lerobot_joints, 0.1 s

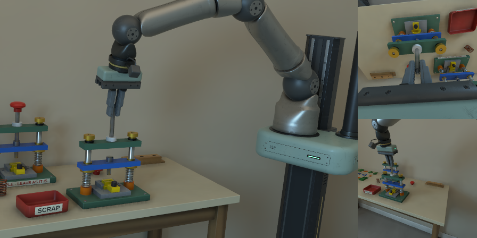R joints 11 48 -18 66 2 67 86, 630 -272 1044, -7 -19 -98, 94 -35 0, 11. Torso joints 580. Base. Camera 1640 654 1304, -80 -56 -19, -59 80 9
{"j1.pos": 11.0, "j2.pos": 47.5, "j3.pos": -18.2, "j4.pos": 66.1, "j5.pos": 1.6, "j6.pos": 67.3, "j7.pos": 86.4, "grip.pos": 10, "t1.pos": 580.0, "forward.pos": 0.0, "left.pos": 0.0, "turn_left.pos": 0.0}

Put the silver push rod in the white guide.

{"j1.pos": 10.9, "j2.pos": 47.4, "j3.pos": -18.2, "j4.pos": 66.8, "j5.pos": 1.6, "j6.pos": 66.3, "j7.pos": 86.5, "grip.pos": 0, "t1.pos": 580.0, "forward.pos": 0.0, "left.pos": 0.0, "turn_left.pos": 0.0}
